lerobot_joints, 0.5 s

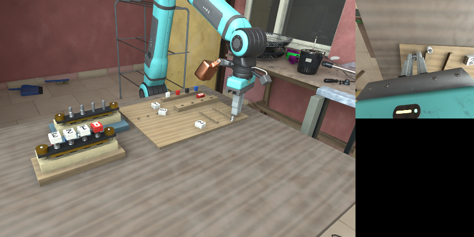R joints 21 9 103 0 68 158, 683 -235 31, 0 0 -100, 2 -100 0, 12. Camera 1017 -971 402, -55 69 -47, 77 64 5
{"j1.pos": 20.7, "j2.pos": 8.9, "j3.pos": 103.0, "j4.pos": 0.0, "j5.pos": 68.1, "j6.pos": 158.3, "grip.pos": 11}

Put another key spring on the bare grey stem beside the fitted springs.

{"j1.pos": 30.9, "j2.pos": 5.5, "j3.pos": 100.5, "j4.pos": 0.0, "j5.pos": 73.9, "j6.pos": 129.0, "grip.pos": 9}
